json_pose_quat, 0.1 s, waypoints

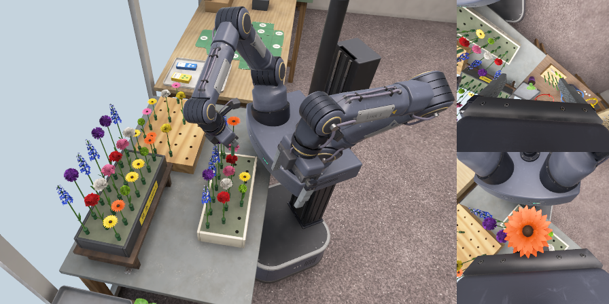R 324 80 1106, -50 -13 -86, -24 97 -1, 13. L 300 371 1234, 19 0 -98, 0 100 0, 110. Base. Camera 624 773 1914, -25 -61 -75, -93 37 1
{"right": {"position": [0.324, 0.080, 1.106], "rotation": [0.267, 0.114, -0.956, 0.035], "gripper": 0.013}, "left": {"position": [0.300, 0.371, 1.234], "rotation": [0.094, -0.001, 0.996, 0.000], "gripper": 0.110}, "base": [0.000, 0.000, 0.000]}

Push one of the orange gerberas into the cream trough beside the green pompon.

{"right": {"position": [0.319, 0.127, 1.063], "rotation": [0.258, 0.256, -0.929, 0.072]}, "left": {"rotation": [0.090, -0.001, 0.996, -0.003]}}
